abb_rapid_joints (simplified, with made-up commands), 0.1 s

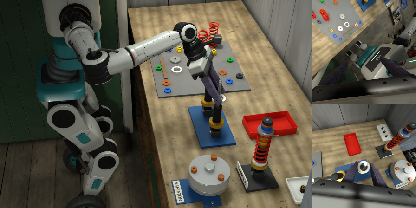R joints 123 83 -114 103 -106 78 -133, 504 -524 194, 44 -23 -87, -45 -89 0, 47. L joints 144 35 -96 88 -20 104 -145, 276 92 466, -28 -31 -91, -51 -76 42, 128. Torso joints 345. Base. Camera 76 -1685 1124, 14 77 -62, 98 -18 -1
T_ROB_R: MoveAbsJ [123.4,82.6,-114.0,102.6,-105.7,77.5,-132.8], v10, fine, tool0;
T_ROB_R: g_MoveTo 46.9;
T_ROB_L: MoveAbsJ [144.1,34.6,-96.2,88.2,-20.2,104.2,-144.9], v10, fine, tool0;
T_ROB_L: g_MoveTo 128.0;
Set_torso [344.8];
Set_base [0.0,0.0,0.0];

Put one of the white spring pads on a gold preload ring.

T_ROB_R: MoveAbsJ [121.2,83.8,-114.8,103.6,-107.2,74.2,-131.7], v150, fine, tool0;
T_ROB_R: g_MoveTo 36.9;
